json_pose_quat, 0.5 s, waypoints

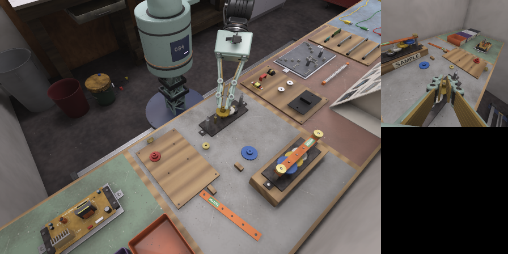R 646 -187 88, 46 -61 -64, -80 -60 0, 10. Camera 1000 -601 648, -49 36 -79, 63 77 -4
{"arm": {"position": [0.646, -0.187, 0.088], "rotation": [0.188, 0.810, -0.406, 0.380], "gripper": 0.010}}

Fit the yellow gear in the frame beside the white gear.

{"arm": {"position": [0.646, -0.187, 0.078], "rotation": [0.189, 0.810, -0.406, 0.379], "gripper": 0.000}}
